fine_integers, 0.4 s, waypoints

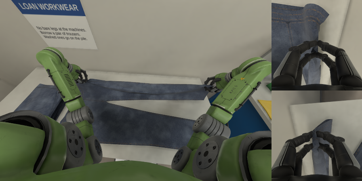R 515 -455 167, 34 1 -94, -94 0 -34, 0, tips 18 -12 145, 18 4 143, -18 6 143, -18 -9 145. L 510 420 169, 34 0 -94, 94 0 34, 0, tips 18 7 145, 18 -5 144, -18 -6 144, -18 4 144. Base. Camera 105 6 661, 56 5 -82, 9 -100 0
51452,-45482,16742,-20285,20289,-3496,0,1783,-1193,14486,1842,391,14287,-1842,645,14310,-1842,-944,14484,50951,41993,16856,20308,20391,3606,0,1798,680,14542,1842,-509,14398,-1842,-573,14440,-1842,378,14354,0,0,0

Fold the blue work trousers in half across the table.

50382,-46263,17238,-20096,20079,-3897,0,1805,897,13326,1842,-2173,12654,-1842,-2059,12665,-1842,2175,12565,50115,42210,17327,20101,20180,3981,0,1886,-1554,13234,1842,2401,12488,-1842,2437,12521,-1842,-2456,12512,-5,5,-1
